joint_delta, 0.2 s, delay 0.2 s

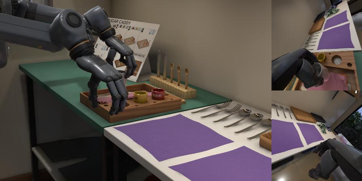R joints 103 136 -122 140 48 -61 76, 412 -489 956, 0 -1 -100, 76 -65 1, 55, tips 16 11 124, 27 82 125, 6 83 125, -16 83 121. L joints 68 39 -68 117 47 -77 63, 517 -74 934, -3 2 -100, -88 48 4, 42, tips 16 -17 123, 26 -74 124, 6 -75 125, -14 -43 57. Torso joints 599. Base. Camera 294 -1378 1264, 20 94 -29, 98 -21 2

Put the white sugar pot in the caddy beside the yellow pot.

R500500499500499500501501t500500500i500500500m500500500r500500500 L527381458404461548484485t502478496i499510498m500511497r500500500 B500500500
